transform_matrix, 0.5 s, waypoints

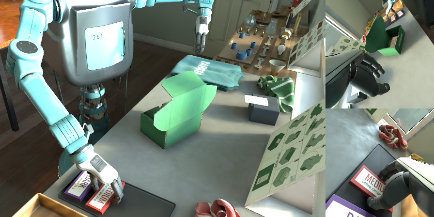R 657 -392 19, 0 0 -100, 95 30 0, 51, tips 15 14 124, 21 79 125, 4 80 125. L 419 292 224, -1 0 -100, -71 71 0, 26, tips 15 -26 124, 21 -67 125, 4 -68 125. Base. Camera 1117 -706 688, -55 63 -55, 72 69 8
right matrix: -0.299 0.954 -0.002 0.657 0.954 0.299 0.003 -0.392 0.003 -0.001 -1.000 0.019; gripper: 0.051; thumb: 0.015 0.014 0.124; index: 0.021 0.079 0.125; middle: 0.004 0.080 0.125
left matrix: -0.708 -0.706 -0.005 0.419 -0.706 0.708 -0.002 0.292 0.006 0.002 -1.000 0.224; gripper: 0.026; thumb: 0.015 -0.026 0.124; index: 0.021 -0.067 0.125; middle: 0.004 -0.068 0.125
base: 0.000 0.000 0.000

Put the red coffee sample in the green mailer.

right matrix: -0.252 0.967 0.021 0.642 0.968 0.252 0.000 -0.373 -0.005 0.021 -1.000 0.088; gripper: 0.036; thumb: 0.016 0.022 0.124; index: 0.021 0.073 0.125; middle: 0.004 0.078 0.125
left matrix: -0.708 -0.706 -0.005 0.419 -0.706 0.708 -0.003 0.292 0.006 0.002 -1.000 0.224
